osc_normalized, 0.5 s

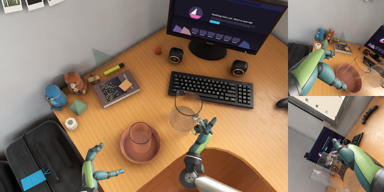R 478 8 154, 96 19 19, 20 -98 -3, 0, tips 65 96 80, 23 49 68, 5 48 63, -12 46 64, -29 49 75. L 378 336 150, 45 -72 -53, -85 -53 1, 96, tips 15 12 123, 21 -106 124, 4 -106 126, -13 -107 122, -29 -105 102. Camera 177 246 981, 45 -7 -89, -17 -99 -1

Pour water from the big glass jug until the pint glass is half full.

[0.036, -0.072, 0.194, 0.073, -0.208, 0.008, 1.00, 0.000, 0.000, 0.000, -0.004, -0.005, -0.007, 0.000, 0.004, -0.014, 0.000, -0.002, -0.017, 0.002, -0.007, -0.007, 0.000, 0.000, 0.000, 0.000, 0.000, 0.000, -1.00, 0.000, 0.000, 0.000, 0.000, 0.000, 0.000, 0.000, 0.000, 0.000, 0.000, 0.000, 0.000, 0.000, 0.000, 0.000]
